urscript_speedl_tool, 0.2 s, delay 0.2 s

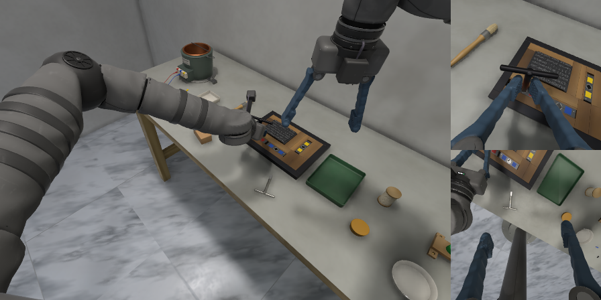R 196 307 351, 0 100 0, 99 0 -11, 124. L 115 537 580, 37 64 67, 87 1 -49, 14. Camera 1425, 0 75 66, 100 0 0

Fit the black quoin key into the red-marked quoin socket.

speedl(in_tool([0.000, 0.000, 0.000, 0.00, 0.00, 0.00]), a=5) # right
rq_move(0) # right
speedl(in_tool([-0.044, -0.001, -0.135, 0.01, -0.19, 0.01]), a=5) # left
rq_move(168) # left
